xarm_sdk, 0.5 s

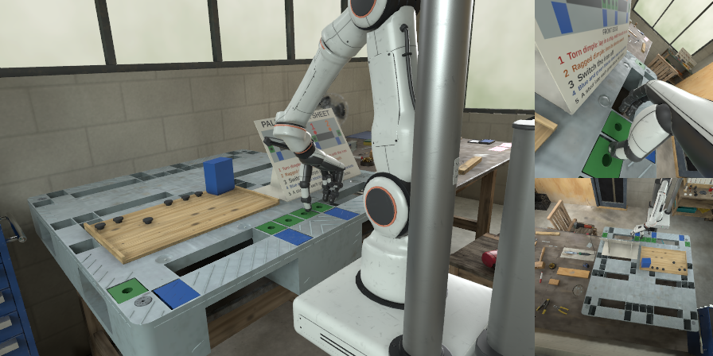R 459 -220 1001, -1 -1 -100, 1 -100 1, 75, tips 22 16 177, 34 113 178, 9 113 178, -14 58 86, -31 57 78. Base. Camera -249 589 1396, 73 -62 -28, -66 -75 -6
arm.set_servo_cartesian([459.1, -220.0, 1000.6, 179.6, 0.3, 0.7])
arm.set_gripper_position(470)
arm.move_thumb(21.7, 16.0, 176.7)
arm.move_index(33.8, 112.6, 178.1)
arm.move_middle(8.8, 112.8, 178.1)
arm.move_ring(-14.5, 57.7, 86.3)
arm.move_little(-31.0, 56.6, 77.8)
base.move(0.0, 0.0, 0.0)

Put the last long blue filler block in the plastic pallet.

arm.set_servo_cartesian([493.1, -178.5, 1046.4, 179.8, -0.1, 9.6])
arm.set_gripper_position(535)
arm.move_thumb(20.8, 12.9, 176.7)
arm.move_index(33.8, 119.7, 178.1)
arm.move_middle(8.8, 119.9, 178.1)
arm.move_ring(-14.4, 57.7, 92.2)
arm.move_little(-30.0, 55.3, 84.8)
base.move(0.0, 0.2, 0.0)
